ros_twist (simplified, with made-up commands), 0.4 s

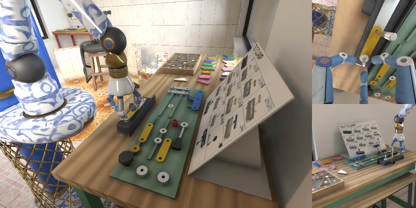R 405 54 914, -2 0 -100, 99 -12 -2, 40, tips 0 -28 132, 24 14 132, -24 14 132. Base. Camera 704 -356 1246, -34 79 -52, 93 36 -6

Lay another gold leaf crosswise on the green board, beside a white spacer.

twist: {linear: {x: 0.046, y: -0.013, z: 0.006}, angular: {x: 0.10, y: 0.20, z: -1.55}}
gripper: {position: 0.041}
thumb: {thumb_x: 0.000, thumb_y: 0.000, thumb_z: 0.000}
index: {index_x: 0.000, index_y: 0.000, index_z: 0.000}
middle: {middle_x: 0.000, middle_y: 0.000, middle_z: 0.000}
cmd_vel: {linear: {x: 0.000, y: 0.000}, angular: {z: 0.000}}
